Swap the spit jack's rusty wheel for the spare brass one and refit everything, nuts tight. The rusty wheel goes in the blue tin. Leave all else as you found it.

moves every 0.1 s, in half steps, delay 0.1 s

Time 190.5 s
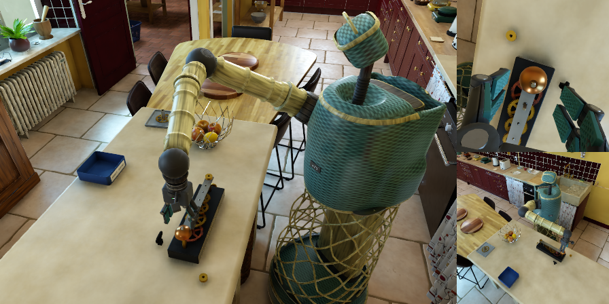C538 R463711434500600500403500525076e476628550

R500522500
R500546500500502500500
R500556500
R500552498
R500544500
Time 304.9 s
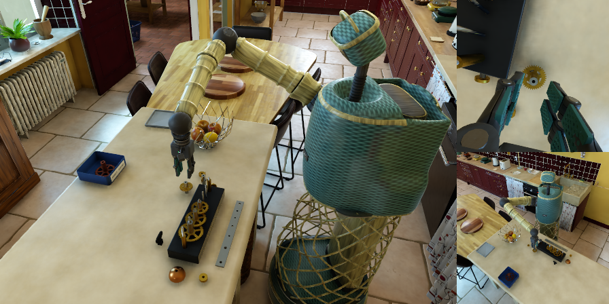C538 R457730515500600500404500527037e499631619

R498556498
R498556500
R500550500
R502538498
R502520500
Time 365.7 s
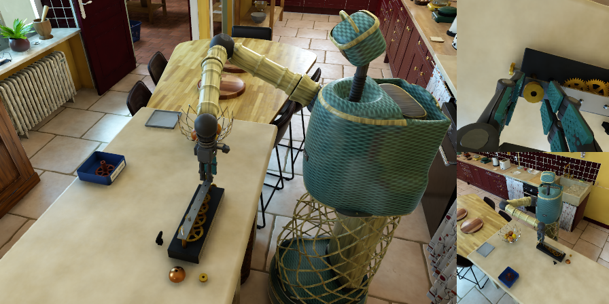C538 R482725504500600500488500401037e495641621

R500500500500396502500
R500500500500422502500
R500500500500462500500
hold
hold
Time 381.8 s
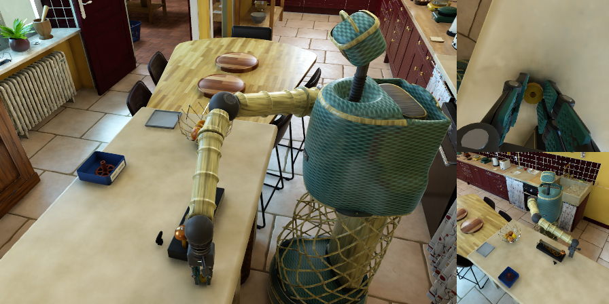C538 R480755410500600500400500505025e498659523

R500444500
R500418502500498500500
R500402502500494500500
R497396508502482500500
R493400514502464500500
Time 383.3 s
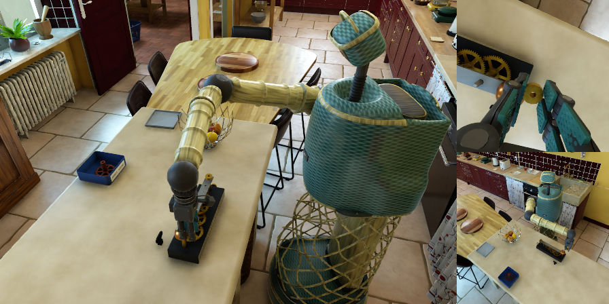C538 R468714426500600499500499400025e491652545

R480490531500408500500
R480490529500412500500
R482494525502428500500
R487494517502448500500
R495496508500472500500
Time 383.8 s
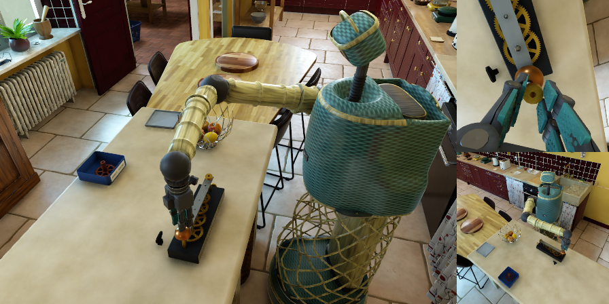C538 R463712433500600500570500429025e488655551

hold
hold
hold
hold
R500508500
R500518500
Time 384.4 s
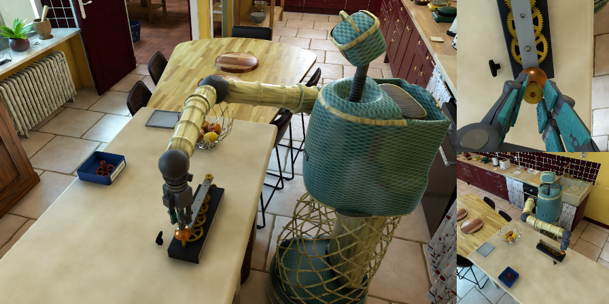C538 R463713434500600500576500435025e488656552

R500522498
R500516498
R500508500
hold
hold
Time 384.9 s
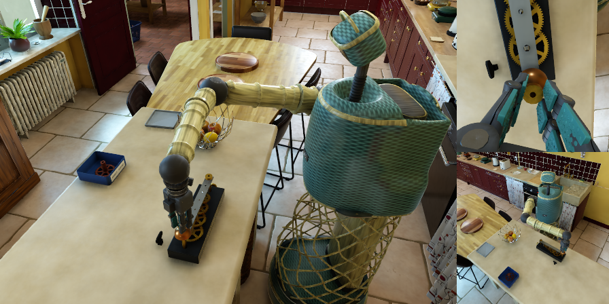C538 R463717434500600500576500435025e487658551

R500498500500544500500
R500498500500588500500e508472501
R500498500500602500500
R500498500500604500500
R500498500500604500500
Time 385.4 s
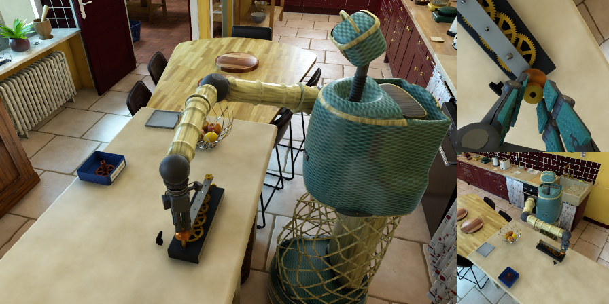C538 R463717434500600500514500401025e489652551

R500498500500604500500
R500498500500604500500
R500498500500604500500
R500498500498602500500
R500498500498602500500
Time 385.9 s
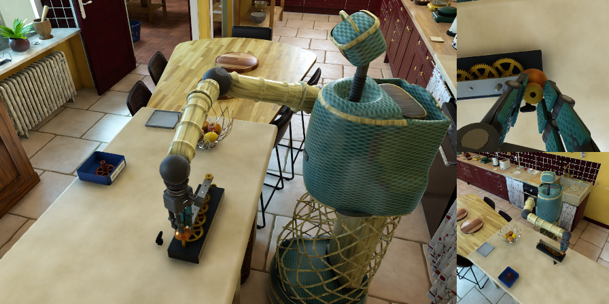C538 R463717434500600500425500434025e491646550

R500498500500604500500
R500498500500604500500
R500498500500604500500e517464491
R500498500500604500500
R500498500500604500500
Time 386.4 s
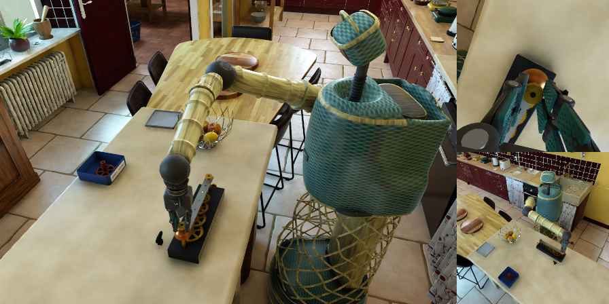C538 R463717434500600500404500527025e495637548

R502498500500606500500
R502498500500608500500e525460484
R502498500500608500500
R502498500500610500500
R502498500500608500500
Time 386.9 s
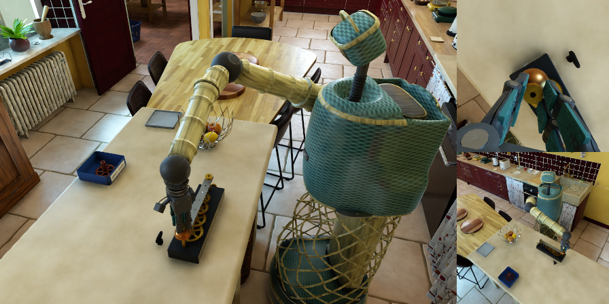C538 R463717434500600500474500597025e501628543

R502498500498608500500e532460476
R502500500498608500500
R502500498500608500500
R502500498500608500500
R502500498500610500500e542464467
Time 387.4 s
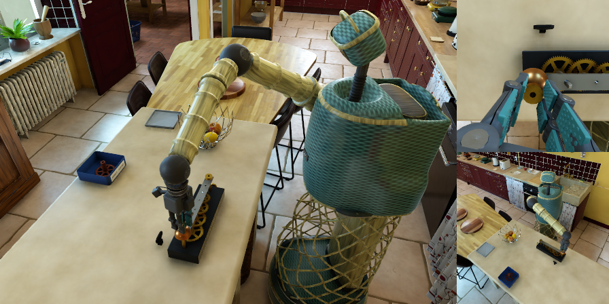C538 R463717434500600500570500571025e510618536

R502500498500608500500
R502500498500590500500
R502500498500548500500
hold
hold
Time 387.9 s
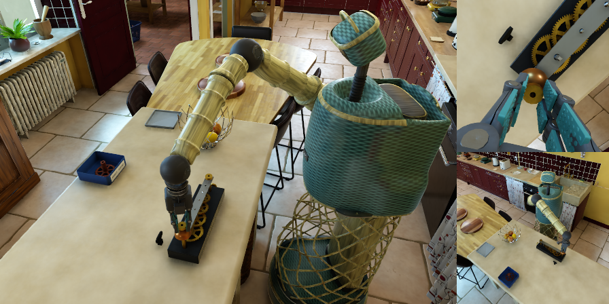C538 R463717434500600500599500515025e518613530

R502500498500452500512e449538541
R502500500500406500500e407578576
R498500504500390498500e419578565
R494498504500390500500
R500498498500390500500
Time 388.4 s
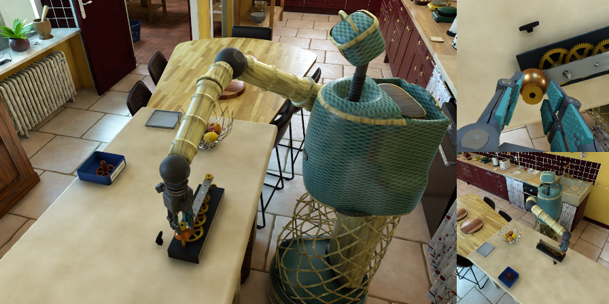C538 R462717434500600500560500580037e502626542

R502498498500390500500
R498500502500392500500
R498502502500392500500
R500500498500394500500
R502498498500398500500e485526511
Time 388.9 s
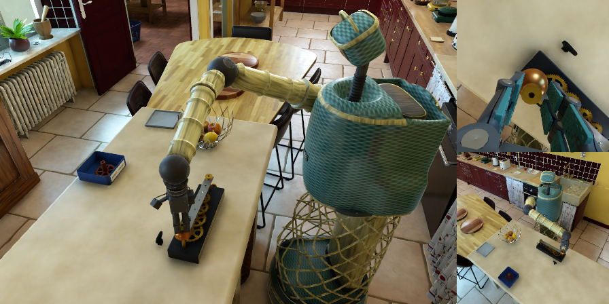C538 R462717434500600500462500592037e495637547

R500500500500402500500e494514506
R500500500500408500500
R502500500500406500500
R500500500500402500500
R498500500500398502500
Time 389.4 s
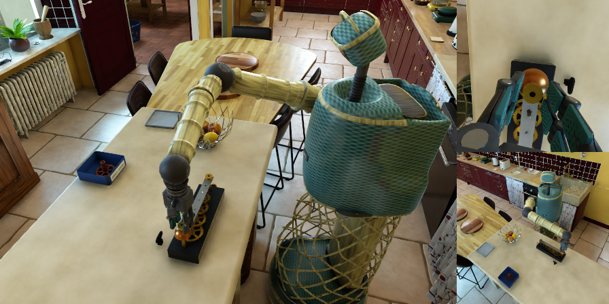C538 R463717434500600500403500525037e492643549

R500500500500396502500
R502500500500396500500
R502500500502398500500
R500500500500398500500
R500500500500396500500
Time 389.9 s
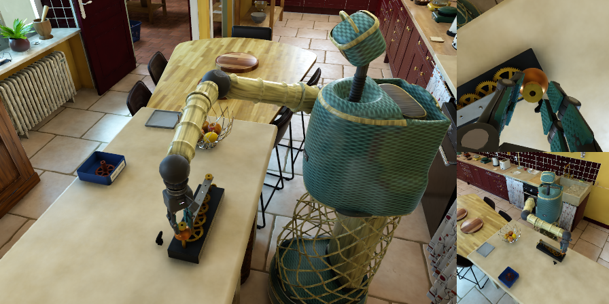C538 R463716434500600500426500433037e489651551

R500500500500396500500
R500500500500396502500
R500502500502396502500
R500498500502398502500
R502500498500398500500
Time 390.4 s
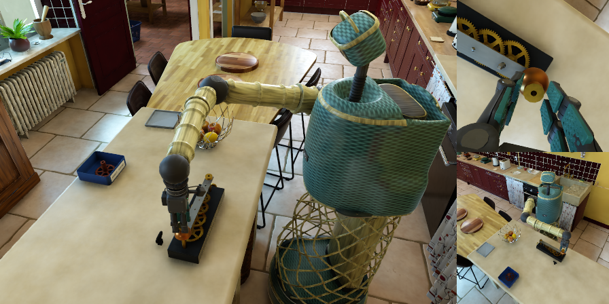C538 R462717434500600500515500401037e487657552

R502500500500396500500
R500500500500400500500
R500500500500432500500
R500500500502474500500
hold
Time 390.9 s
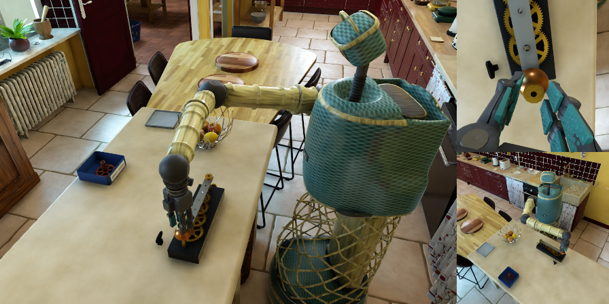C538 R462717434500600500576500435037e486661552

hold
R502500500498508500478
R502500498498522500500e504482504
R502500500500554500500e512452497
R500500500500586500500
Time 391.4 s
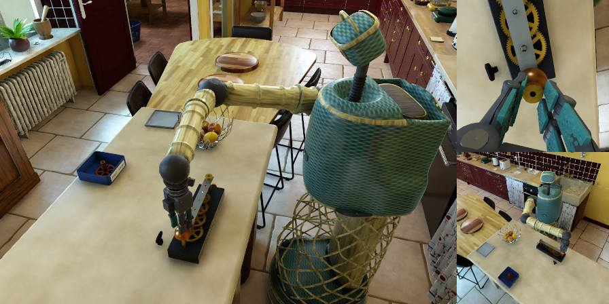C538 R463717433500600499561499421027e488656551

R500500500500600500500
R500500500500602500500
R500500502500602500500
R500500502500602500500e510468495
R500500502500602498500
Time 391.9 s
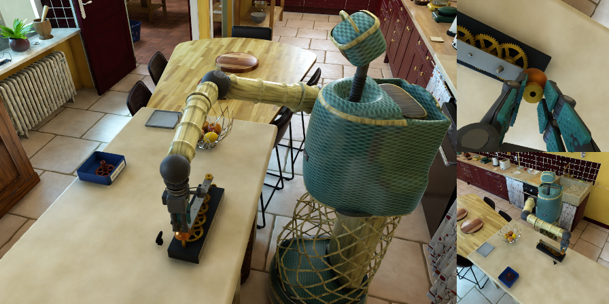C538 R463717434500600500469499405027e490648551

R502500502500602498500
R502500502500602500500
R502500502500602500500
R502500502500598500500
R502500502500594498500e517466491
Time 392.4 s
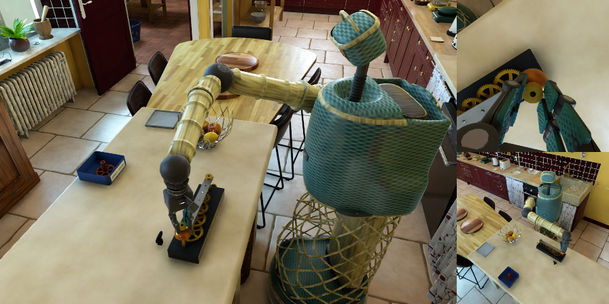C538 R463717434500600499404499472027e493641549

R502500500500592498500e513478493
R504500500500598500500
R504500500500604498500
R504500500500606498500
R504500500500608498500
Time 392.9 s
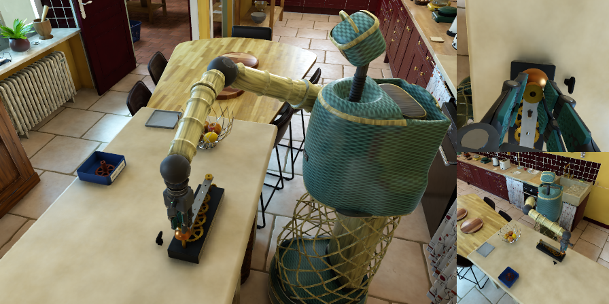C538 R463717434500600499422500562027e497633547

R504500500500608498500
R504500500500606498500
R504500498500606498500
R504500498500606498500
R504500498500608500500e534462474
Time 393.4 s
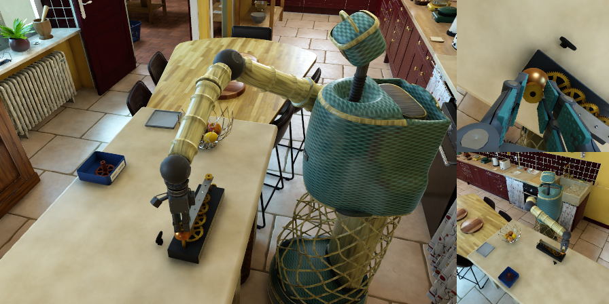C538 R463717434500600500513500599027e504625542

R504500498500608500500
R502500498500606500500
R502502498500606498500e540464467
R502502498500608500500
R502502498500598500500
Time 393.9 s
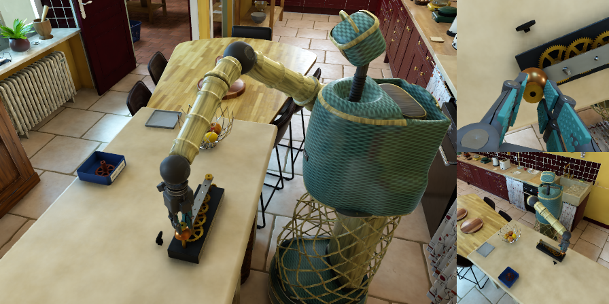C538 R463717434500600500591500541027e514615533

R502502498500558500500
R502502498500518500500
hold
hold
R504502498500452500510e449540543
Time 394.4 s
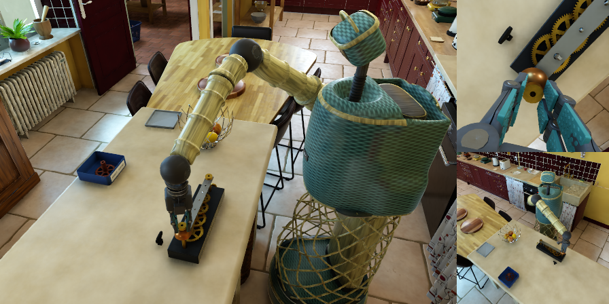C538 R463717433500600500599500515027e517613531

R502502500500406500500e407582576
R500500502498390498500e419580565
R496498504500390500500
R502498498500390502500
R502500498500390500500
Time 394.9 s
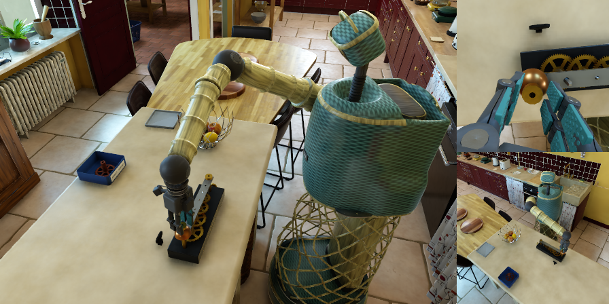C538 R463717433499600500542500591037e500629544

R498500502500392500500
R498502502500392500500
R500500500500398500500
R502500498500406500500e490518505
R500500500500406500500
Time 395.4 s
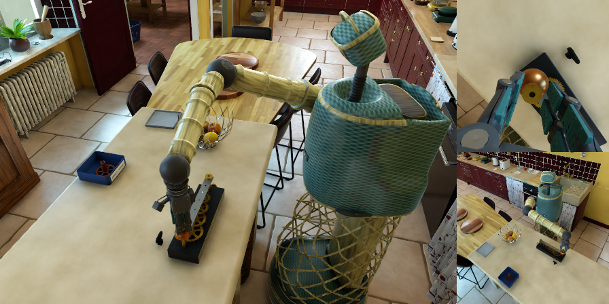C538 R463717434500600499448501586037e495638548

R500498500500400502500
R500500500500398502500
R500500500502398500500
R500500500502398500500
R502502500500398500500
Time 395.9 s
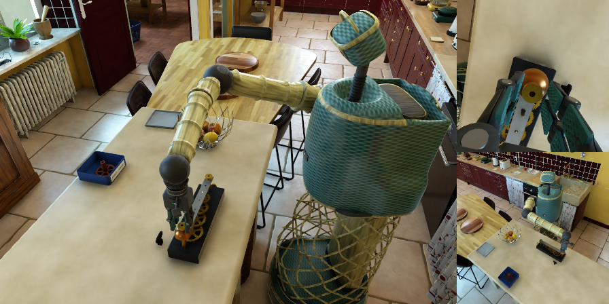C538 R463717434500600500400500506037e491646550

R500500500500396500500
R500500500500396502500
R502500498500396502500
R502500500502396500500
R500500500502396500500
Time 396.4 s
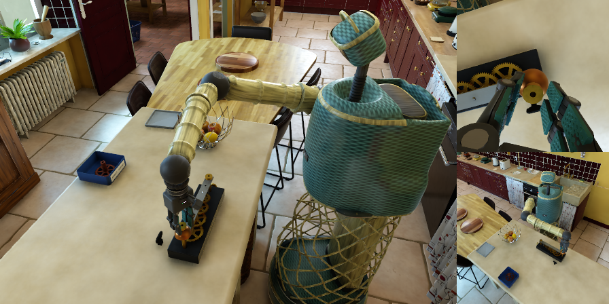C538 R463717434500600500441500419037e488653551

R500502500500398500500
R500500500500398500500
R500498500500396502500
R502500500500396502500
R502500500500396500500
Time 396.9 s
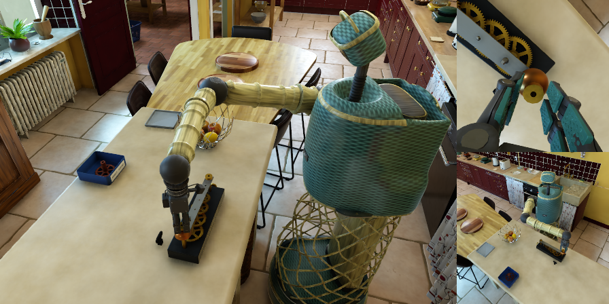C538 R463717434500600499535500406037e487659552

R500500500502400500500
R500500500502432502500
R500500498500474500500
hold
R500500500
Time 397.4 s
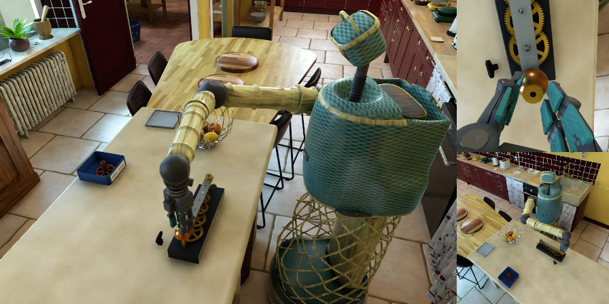C538 R463717433500600500576500435037e486662552

R500500500500500500478
R502500500500506500500
R502500500500516500500
R500500500500546500500e510460499
R500500500500582500500e514444497
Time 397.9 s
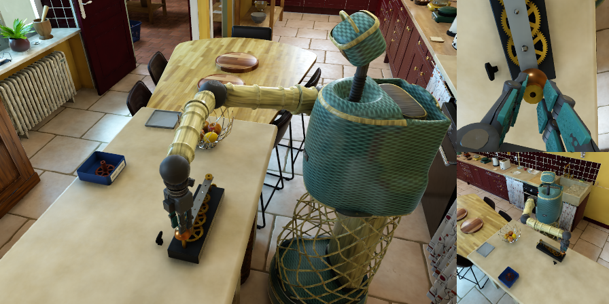C538 R463717434500600500564499423025e487658552

R500500500500600500500
R500500502500602500500
R500500502500602500500
R500500502500602500500
R500500502500602500500
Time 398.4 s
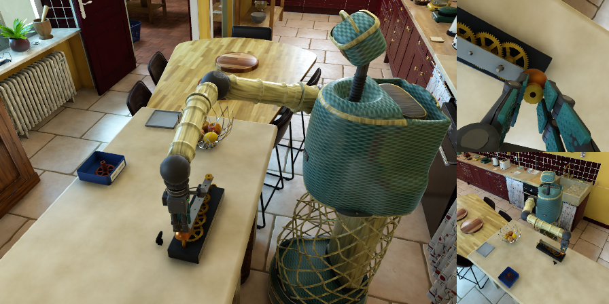C538 R463717434500600500473500404025e490650551

R500500502500602500500e512468495
R500500502500602500500
R500500502500602500500
R500500502500602500500
R502500502500604498500
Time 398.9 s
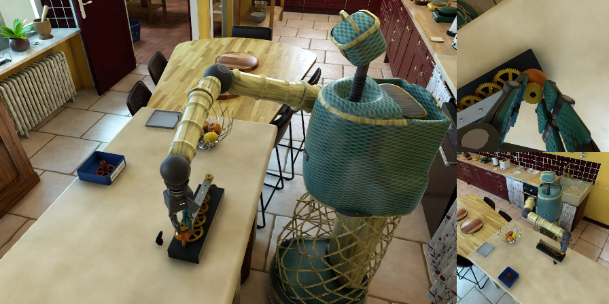C538 R463717434500600500405500469025e493642549

R502500502498602500500
R502500502500596500500e510480497
R502500502500592498500
R502500502500594498500
R502500502500602500500
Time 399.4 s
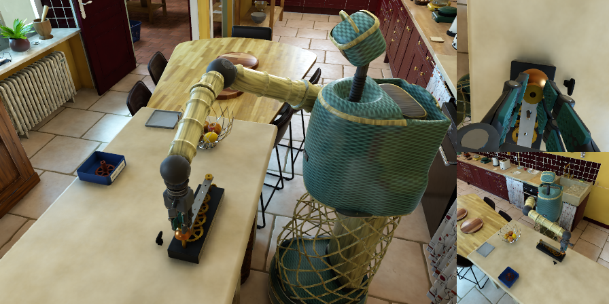C538 R463717434500600499418500557025e496636547

R502500502500606500500
R502500502500608498500e527460482
R502500500500608498500
R502500500500606500500
R502500500500606500500
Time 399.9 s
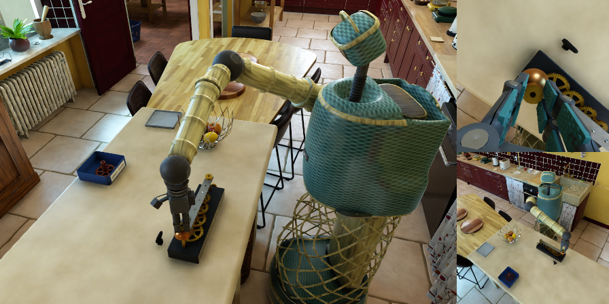C538 R463717434500600499506501600025e503626542

R502500500500608498500
R502500500500608498500e536462470
R502500500500608500500
R502500500502608500500
R502500500502604500500
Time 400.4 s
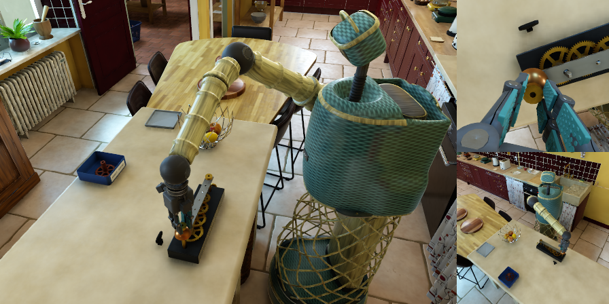C538 R463717434500600499589500546025e512616535

R502500500500570500500
R502500500500526500500
hold
hold
R502500500502454500512e451540537
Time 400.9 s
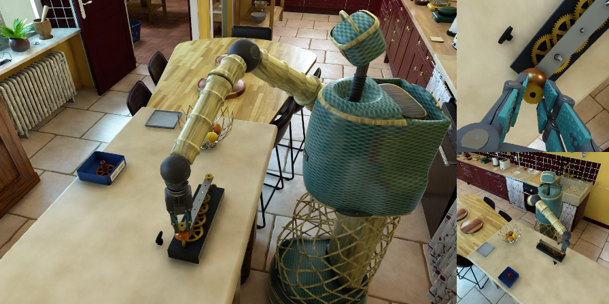C538 R463717434500600499599500516025e516614532

R500500500502406500500e426566559
R500500502500390498500
R500498502500390500500
R502498498500392500500
R500502498500392500500
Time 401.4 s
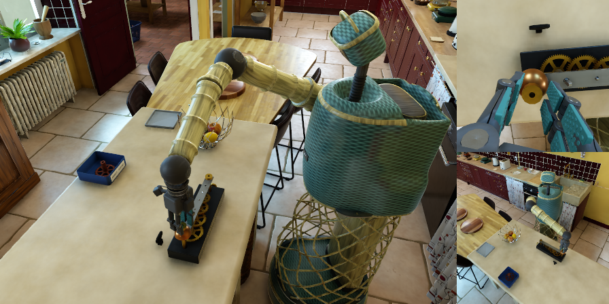C538 R463717434499600500542500591037e502627543

R498502502500392500500
R500500500500394500500
R502498498500394500500
R500500500500396500500
R500500500500402500500e489520507
